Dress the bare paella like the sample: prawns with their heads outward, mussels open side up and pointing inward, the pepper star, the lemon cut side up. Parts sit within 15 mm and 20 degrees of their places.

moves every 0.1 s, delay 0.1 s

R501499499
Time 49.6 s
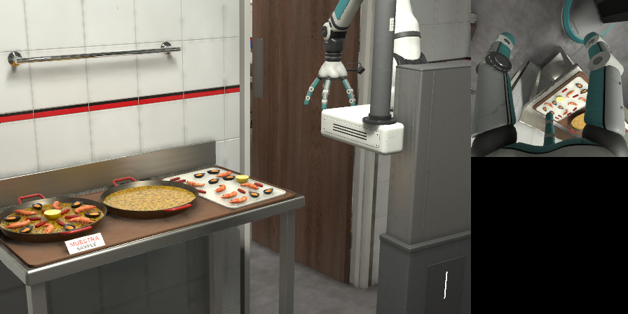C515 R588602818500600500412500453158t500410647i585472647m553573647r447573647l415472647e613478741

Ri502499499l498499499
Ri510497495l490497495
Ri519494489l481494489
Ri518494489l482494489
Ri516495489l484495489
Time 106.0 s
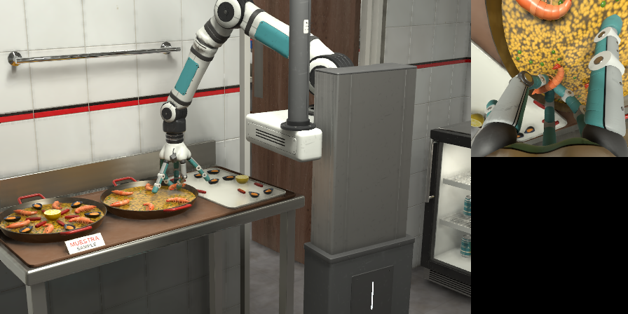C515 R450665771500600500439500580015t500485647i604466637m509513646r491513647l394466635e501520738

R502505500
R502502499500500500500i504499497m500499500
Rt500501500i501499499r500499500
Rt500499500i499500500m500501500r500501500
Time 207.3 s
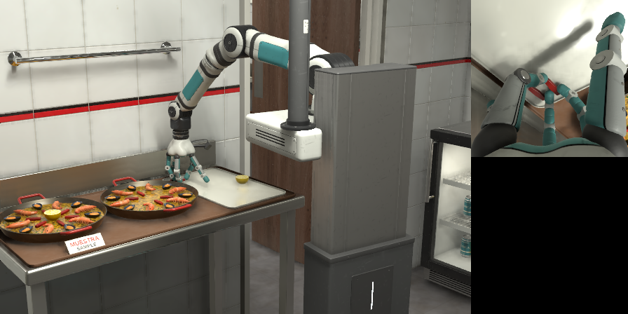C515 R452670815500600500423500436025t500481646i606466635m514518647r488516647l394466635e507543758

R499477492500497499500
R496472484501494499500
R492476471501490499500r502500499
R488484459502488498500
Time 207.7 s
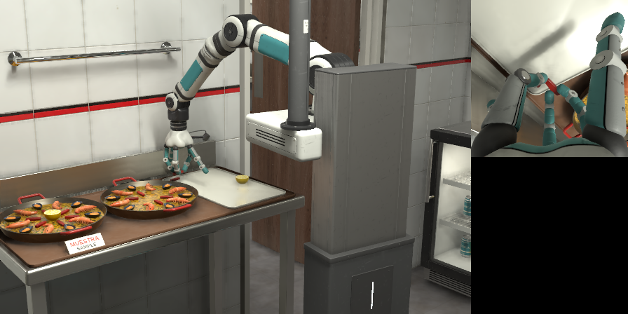C515 R450660810500600502427501432025t500481646i606466636m513518646r488516647l394466636e507534755

R486491453502487498500
R485495452502486498500
R486498453502487498500
R486500453502487498500m497499499
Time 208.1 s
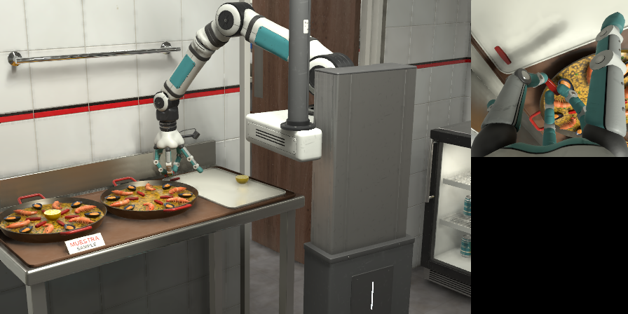C515 R443657790503600505443506418025t500481646i606466636m513518646r488517646l394466636e503525745

R487502455502488499500
R488504459501489499500
R491503469501491499500
R494502478501494500500
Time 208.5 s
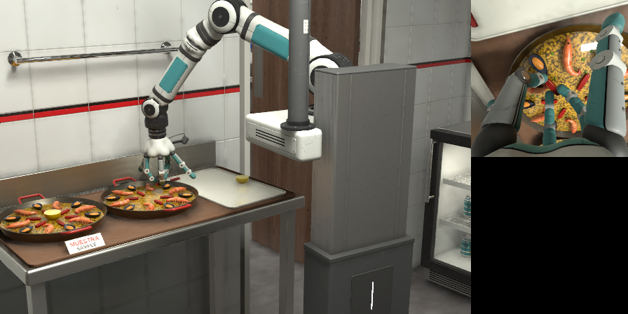C515 R437659771504600509458510410025t500481646i606466636m513518646r488517646l394466636e497522734

R498501489
R501500497
hold
hold
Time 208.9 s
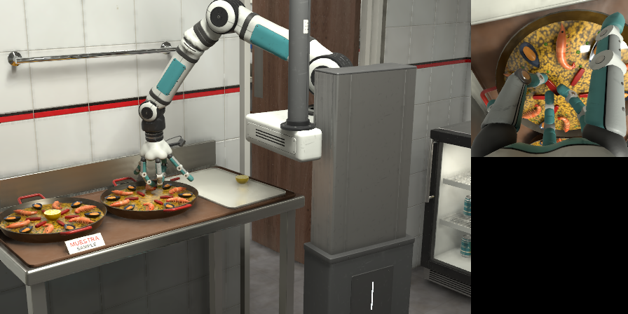C515 R436660767504599510462510408025t500481646i606466636m513518646r488517646l394466636e496522731

hold
R501506499501500502500
R501514499502500503500
R502514499501501502500
R502510499
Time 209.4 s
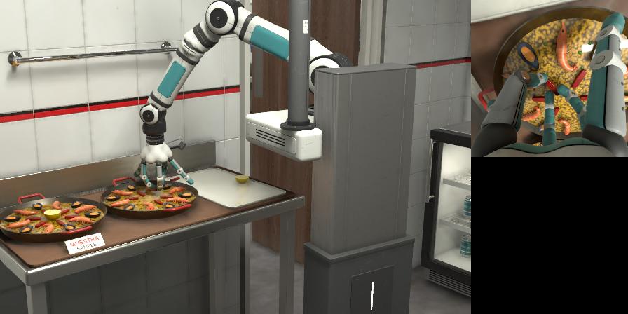C515 R436664767501599511461511409025t500481646i606466636m513518646r488517646l394466636e495524731

R501506499
R501502499t500500499i502499498m498499499l498499498
R501500500t500500499i501500499m499500500r501500500l499500499
Rt500499500i501500500m500501500r500501500l499500500
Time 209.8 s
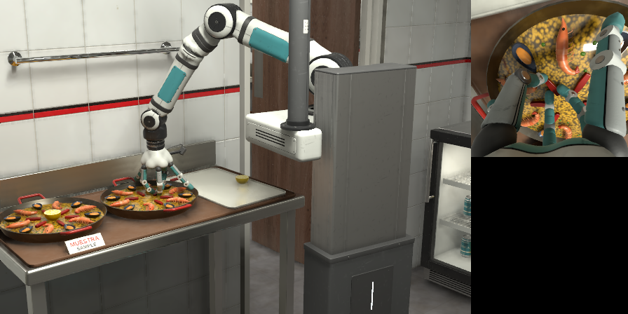C515 R436666767501599511460511409025t500481646i605466636m513518646r488517646l395466636e494526732

Rm501501500r499501500
Rt500498501m501501500r499501500
Ri501500500m501501500r499501500l499500500
Rt500496500i499500501m502503500r498503500l501500501
